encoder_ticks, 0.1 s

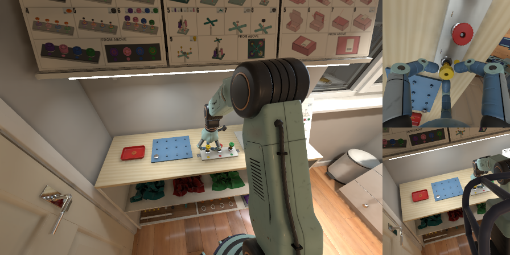R joints 15 26 106 3 41 -168, 457 -121 65, 1 0 -100, -87 49 -1, 33, tips 0 -24 133, 21 12 133, -21 12 133. Torso joints 288. Base. Head -25 42. Camera 48 175 666, 67 -31 -67, -42 -91 0
2216,2340,3251,2086,2517,135,33,0,-24,133,21,12,133,-21,12,133,288,0,0,2048,1765,2525

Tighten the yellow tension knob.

2216,2340,3250,2087,2519,137,31,0,-22,133,19,11,132,-19,11,133,288,0,0,2048,1765,2525
